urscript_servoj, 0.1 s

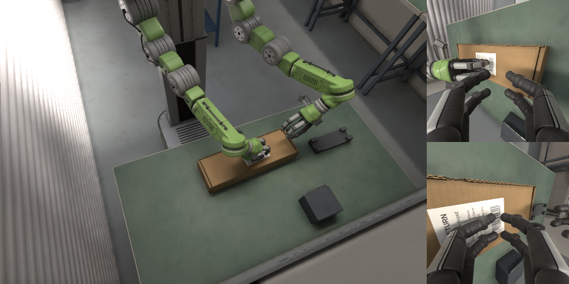R joints -15 42 31 16 70 -99 -53, 638 113 954, -5 64 -77, -7 77 64, 8, tips 19 -11 145, 18 13 146, -18 12 146, -18 -8 144. L joints 20 33 44 25 97 -143 -39, 626 231 1027, 3 -64 -77, -3 76 -64, 26, tips 19 21 147, 18 -21 147, -18 -21 147, -18 21 147. Torso joints 748. Base. Camera 1005 -303 1936, -43 22 -88, 38 93 4
servoj([-0.2563, 0.7276, 0.5392, 0.2798, 1.2201, -1.7281, -0.9307]) # right
rq_move(240) # right
set_thumb([0.019, -0.011, 0.145]) # right
set_index([0.018, 0.013, 0.146]) # right
set_middle([-0.018, 0.012, 0.146]) # right
set_ring([-0.018, -0.008, 0.144]) # right
servoj([0.3465, 0.5807, 0.7655, 0.4422, 1.7014, -2.5024, -0.6808]) # left
rq_move(203) # left
set_thumb([0.019, 0.021, 0.147]) # left
set_index([0.018, -0.021, 0.147]) # left
set_middle([-0.018, -0.021, 0.147]) # left
set_ring([-0.018, 0.021, 0.147]) # left
set_torso([0.748])
set_base([0.000, 0.000, 0.0000])

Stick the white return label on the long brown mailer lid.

servoj([-0.2058, 0.6932, 0.5751, 0.2793, 1.2466, -1.7793, -0.9423]) # right
rq_move(233) # right
set_thumb([0.019, -0.014, 0.146]) # right
set_middle([-0.018, 0.013, 0.146]) # right
set_ring([-0.018, -0.013, 0.146]) # right
servoj([0.3466, 0.5849, 0.7604, 0.4412, 1.6997, -2.5008, -0.6831]) # left
rq_move(204) # left
set_base([0.000, 0.000, -0.0004])
